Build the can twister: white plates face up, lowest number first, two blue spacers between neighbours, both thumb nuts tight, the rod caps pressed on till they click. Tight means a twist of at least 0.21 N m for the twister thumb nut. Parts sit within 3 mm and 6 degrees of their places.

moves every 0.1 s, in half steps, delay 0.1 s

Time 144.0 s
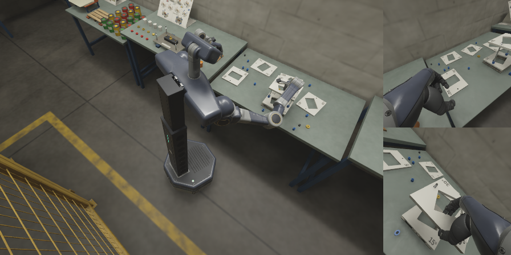C557 R672771498502600503541497591039t515517624i524569626m506575625r490543556l478542551e616734411 L556752573527591467424500436019t515477625i515430626m506457574r490459566l479461559e484771554

R496498500
R496500500
R497502499
hold
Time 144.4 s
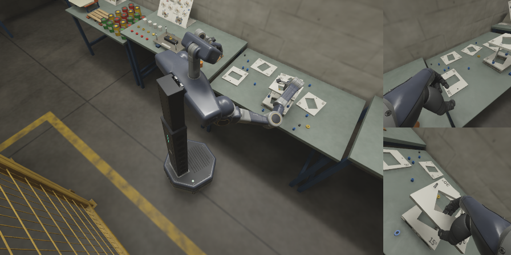C557 R672772498502600503542497591039t515517624i524569626m506575625r490543556l478542551e616734411 L556752573527591467424500436019t515477625i515430626m506457574r490459566l479461559e484771554

hold
hold
R497516497
R497538497
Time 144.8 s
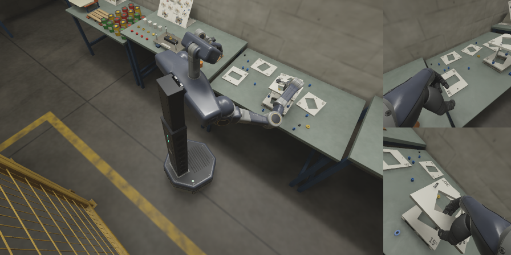C557 R672772498502600503542497591039t515517624i524569626m506574625r490543556l478542551e616735411 L556752573527591467424500436019t515477625i515430626m506457574r490459566l479461559e484771554

R499558498
R497570499
R499576498
R498578496e492530510
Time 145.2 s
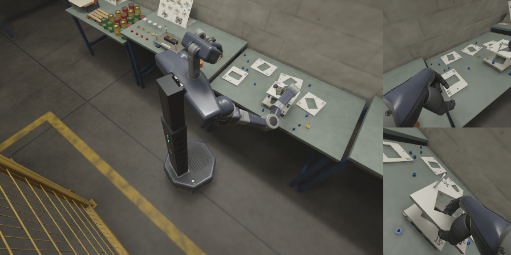C557 R672787498502600503542497591039t515517624i524569626m506575625r490543556l478542551e614741411 L556752573527591467424500436019t515477625i515430626m506457574r490459566l479461559e484771554

R498572496
R499562498
R497546499500498500500
R497530499
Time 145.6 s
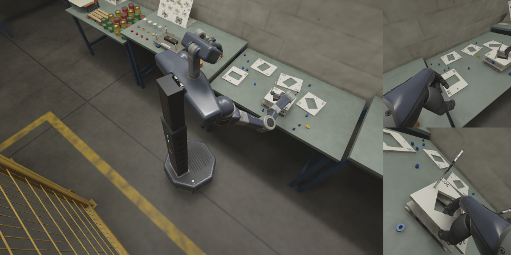C557 R672802498501600503541497591039t515517624i524570626m506575625r490543556l478542551e611748413 L556752573527591467424500436019t515477625i515430626m506457574r490459566l479461559e484771553

R498512496
R497502497
hold
Rt502532491i498483495
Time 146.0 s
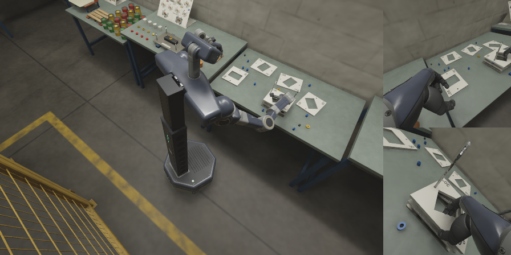C557 R672805498501600503541497591039t516517624i524569626m506574625r490543556l478542551e610750415 L556752573527591467424500436019t515477625i515430626m506457574r490459566l479461559e484771553

Rt501524495i498487497m499489497
Rt500508499i499496499m500496499
Rt500499500i500501500m500501500
Rt501498500i500502500m500502500
Rt501497500i500503500m500503500
Rt500497500i500504500m500504500
